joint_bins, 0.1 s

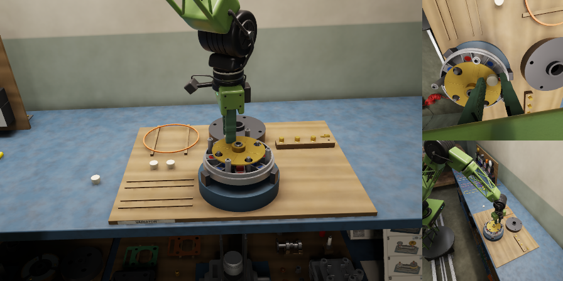R joints 6 34 101 0 44 -134, 837 -78 113, 0 0 -100, 78 62 0, 29. Torso joints 577. Base. Camera 218 -441 538, 71 48 -51, 54 -84 -4

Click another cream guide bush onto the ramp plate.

127 126 127 128 131 129 78 128 128 128 128
